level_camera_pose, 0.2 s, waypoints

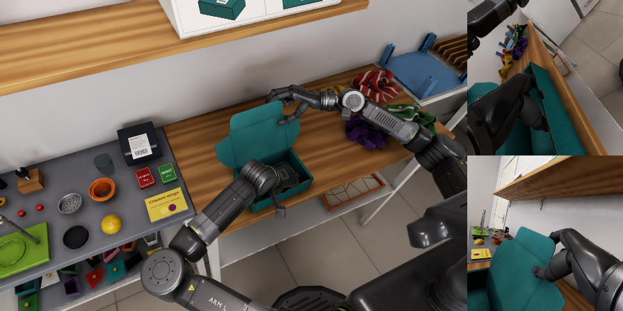R 137 651 637, -75 64 -17, -65 -67 36, 49, tips 22 16 125, 23 80 125, 6 79 125, -10 41 60, -22 40 55. L 157 816 464, -6 98 21, -90 3 -43, 76, tips 13 0 124, 23 -91 125, 6 -91 125, -10 -41 65, -21 -39 59. Base. Camera 833, 1 81 59, 100 -1 0
R534663409425564483435433536049t500500500i500500500m500500500r500500500l500500500 L539704366494598521410503457076t500500500i500500500m500500500r500500500l500500500 B500500500

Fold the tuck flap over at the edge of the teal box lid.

R535662408419557488441422521053t494497500i501501500m500502500r500500501l501499502 L539708366494598519409503458073t502497501i501501500r500500499 B501500500
